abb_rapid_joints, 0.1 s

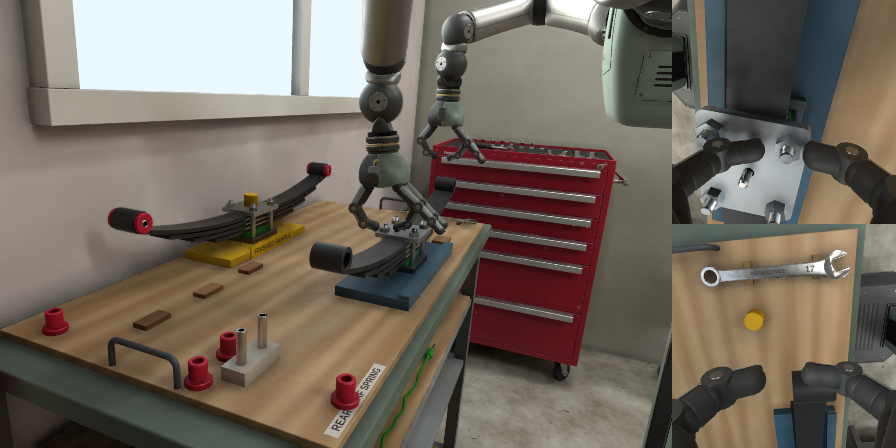R joints 117 54 -126 119 -71 7 -29, 456 -299 189, 0 -1 -100, -100 0 0, 23, tips 0 -21 128, 23 98 133, 0 20 131, -23 102 129. L joints 99 26 -119 106 -64 7 -8, 454 126 99, -12 0 -99, 99 7 -12, 25, tips 0 22 129, 23 -102 129, 0 -21 130, -23 -101 131. Torso joints 806. Base. Camera 183 967 343, 39 -88 -26, -91 -42 5
T_ROB_R: MoveAbsJ [117.3,54.2,-125.9,118.7,-71.5,7.3,-29.2], vmax, fine, tool0;
T_ROB_R: g_MoveTo 23.4;
T_ROB_R: Set_thumb [0.0,-21.5,128.5];
T_ROB_R: Set_index [23.0,98.3,133.0];
T_ROB_R: Set_middle [0.0,19.7,131.0];
T_ROB_R: Set_ring [-23.0,102.3,129.5];
T_ROB_L: MoveAbsJ [98.8,26.2,-119.5,106.2,-64.5,7.2,-7.7], vmax, fine, tool0;
T_ROB_L: g_MoveTo 24.9;
T_ROB_L: Set_thumb [0.0,22.0,128.5];
T_ROB_L: Set_index [23.0,-102.5,129.1];
T_ROB_L: Set_middle [0.0,-20.6,130.5];
T_ROB_L: Set_ring [-23.0,-101.0,130.7];
Set_torso [805.5];
Set_base [0.0,0.0,0.0];

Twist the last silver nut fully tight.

T_ROB_R: Set_thumb [0.0,-22.0,128.6];
T_ROB_R: Set_index [23.0,101.9,129.3];
T_ROB_R: Set_middle [0.0,19.6,131.0];
T_ROB_L: MoveAbsJ [98.8,26.3,-119.5,106.1,-64.4,7.2,-7.8], vmax, fine, tool0;
T_ROB_L: g_MoveTo 18.1;
T_ROB_L: Set_thumb [0.0,18.0,128.5];
T_ROB_L: Set_index [23.0,-102.5,129.0];
T_ROB_L: Set_middle [0.0,-15.6,130.5];
T_ROB_L: Set_ring [-23.0,-103.3,128.4];
Set_base [0.0,0.1,0.0];
